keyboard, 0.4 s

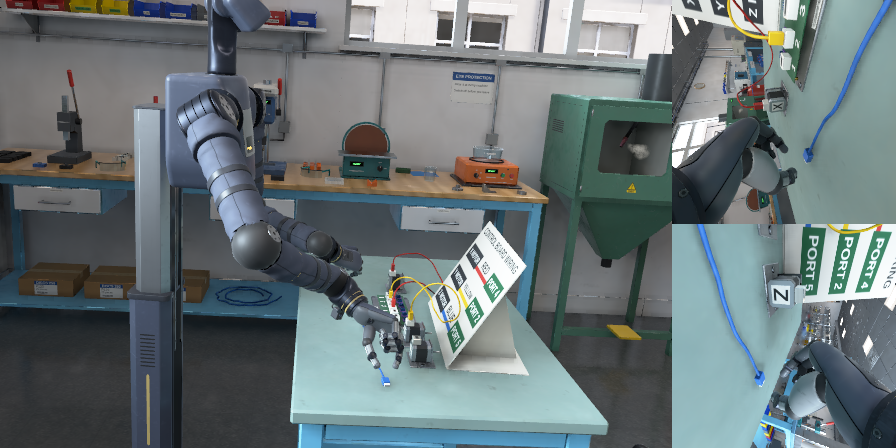R 148 633 1308, 10 63 -77, 99 0 13, 14, tips 15 26 124, 15 67 125, 6 44 74, -10 40 66, -21 39 59. L 70 633 1906, -10 63 77, -99 0 -14, 14, tips 15 -27 124, 16 -67 125, 6 -44 74, -10 -40 66, -21 -39 59. Base. Camera 679, 1 24 97, 100 -6 0

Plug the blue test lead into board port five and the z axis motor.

R> f17 x1 L> d1 f17
